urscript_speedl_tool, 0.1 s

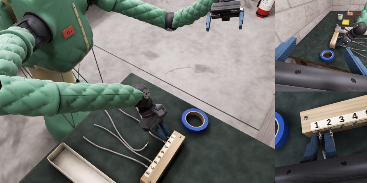R 122 844 458, 53 75 -38, -58 0 -81, 17. L 349 558 788, -25 18 -95, -90 31 29, 110. Camera 875, 1 78 63, 100 -1 0

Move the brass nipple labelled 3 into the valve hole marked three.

speedl(in_tool([0.032, 0.023, -0.058, 0.00, 0.00, 0.00]), a=5) # right
rq_move(216) # right
speedl(in_tool([0.000, 0.000, 0.000, 0.00, 0.00, 0.00]), a=5) # left
rq_move(0) # left
